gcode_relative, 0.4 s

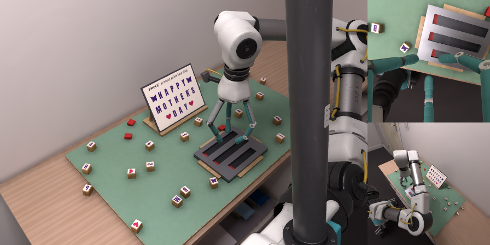R 399 -176 162, 0 -1 -100, -26 -96 1, 39, tips 0 -26 199, 22 13 200, -22 13 200. Base. Camera 11 351 780, 55 -51 -66, -68 -73 0

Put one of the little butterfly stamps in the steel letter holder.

G91 G1 X-8.8 Y42.2 Z-63.0 A0.1 B0.2 C-6.8 S39.3
